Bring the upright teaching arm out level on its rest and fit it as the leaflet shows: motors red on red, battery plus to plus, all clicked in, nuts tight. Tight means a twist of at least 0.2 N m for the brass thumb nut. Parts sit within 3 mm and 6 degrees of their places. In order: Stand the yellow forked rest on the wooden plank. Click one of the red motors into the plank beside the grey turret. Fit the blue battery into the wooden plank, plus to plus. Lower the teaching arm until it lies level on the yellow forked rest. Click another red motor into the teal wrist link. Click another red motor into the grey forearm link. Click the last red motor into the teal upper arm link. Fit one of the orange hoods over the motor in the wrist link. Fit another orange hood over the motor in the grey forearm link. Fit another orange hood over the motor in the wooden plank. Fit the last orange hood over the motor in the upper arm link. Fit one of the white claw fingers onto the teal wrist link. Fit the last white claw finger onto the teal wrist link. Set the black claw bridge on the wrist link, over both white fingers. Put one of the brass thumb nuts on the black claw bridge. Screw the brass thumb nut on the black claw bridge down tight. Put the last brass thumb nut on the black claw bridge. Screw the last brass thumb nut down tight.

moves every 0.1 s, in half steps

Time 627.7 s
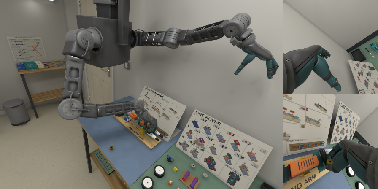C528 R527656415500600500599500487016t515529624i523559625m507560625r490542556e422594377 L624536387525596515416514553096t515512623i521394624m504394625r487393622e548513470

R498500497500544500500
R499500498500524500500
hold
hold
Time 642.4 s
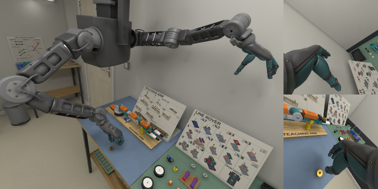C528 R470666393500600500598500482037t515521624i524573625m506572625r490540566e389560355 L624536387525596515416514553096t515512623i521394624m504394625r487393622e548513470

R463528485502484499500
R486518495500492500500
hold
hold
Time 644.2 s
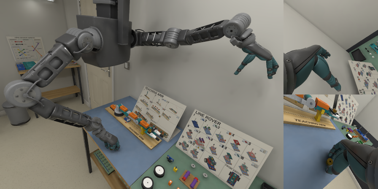C528 R465681395500600500599500489037t515521624i524573625m506572625r490540566e389569361 L624536387525596515416514553096t515512623i521394624m504394625r487393622e548513470

hold
Rt500504500i500495500m500495500
Rt500503500i500495500m500495500
Rt500503500i500495500m500495500
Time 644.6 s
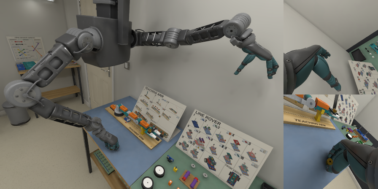C528 R465681395500600500599500489025t515526624i524566625m506565625r490540566e389569361 L624536387525596515416514553096t515512623i521394624m504394625r487393622e548513470

Rt500503500i500495500m500495500
Rt500504500i500495500m500495500
Rt500504500i500495500m500495500
Rt501500500i500499500m500499500
Rt501506499i499498499m500498499r500500499
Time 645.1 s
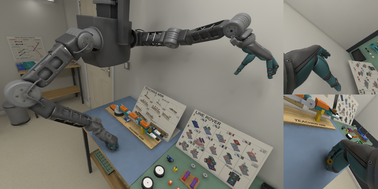C528 R465681395500600500599500489019t515527625i524561626m506561626r490540566e389569361 L624536387525596515416514553096t515512623i521394624m504394625r487393622e548513470

Rt501511497i499496498m500495497r500500497
Rt501515496i498493498m500493497
R500498500r500500497
R501482502t501514496i499492498m500493497r500500497
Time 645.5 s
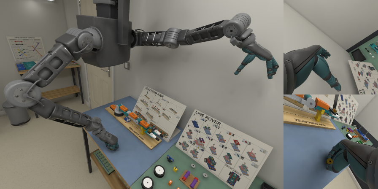C528 R465681395500600500599500489017t515529624i524561626m506561625r490540563e389568361 L624536387525596515416514553096t515512623i521394624m504394625r487393622e548513470

R504462502500498500500
R525446509500488500500r500500497
R549438518500478500500e527478469
R574440531502468499500r500501497e546488467
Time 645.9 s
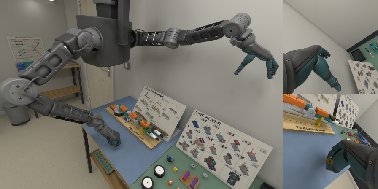C528 R470672397500600500600500497016t515529624i525560626m506561625r490540559e391564356 L624536387525596515416514553096t515512623i521394624m504394625r487393622e548513470

R588446536500460500500
R596450539500454500500
R597452541502454499500t501514496r500501499
R595452538502454499500
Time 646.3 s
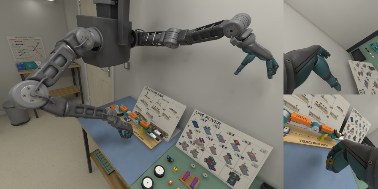C528 R489661405500600500596500527016t515529624i525560626m506561625r490541557e405564351 L624536387525596515416514553096t515512623i521394624m504394625r487393622e548513470

R595452538501456502500
R595452538501456502500r500501499
R596452539500456500500
R595452538500454500500e634460490
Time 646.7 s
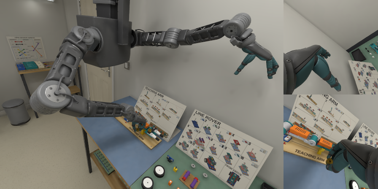C528 R509651413500600500583500555016t515529624i525560626m506561625r490543556e428562347 L624536387525596515416514553096t515512623i521394624m504394625r487393622e548513470

R596452539500454500500e640448498
R599454537500456500500
R594464536501458502500
R577496531503464500500
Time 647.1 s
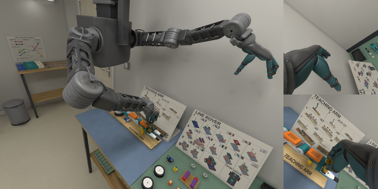C528 R529643421500600500562500579016t515529624i525560626m506561625r490543556e456552349 L624536387525596515416514553096t515512623i521394624m504394625r487393622e548513470

R555530526503474500500
R527550515500486500500
R511546507500494500500
R500528500
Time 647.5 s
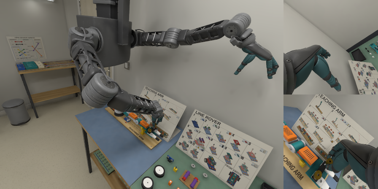C528 R536650424500600500551500586016t515529624i525560626m506561625r490543556e465556356 L624536387525596515416514553096t515512623i521394624m504394625r487393622e548513470

hold
hold
hold
R500506500
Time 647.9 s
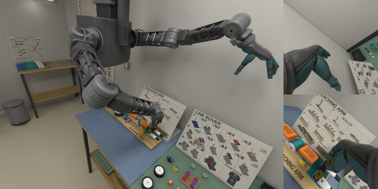C528 R536651424500600500551500586016t515529624i525560626m506561625r490543556e464557356 L624536387525596515416514553096t515512623i521394624m504394625r487393622e548513470

R501510502
R502510503
R501508502
R500508500
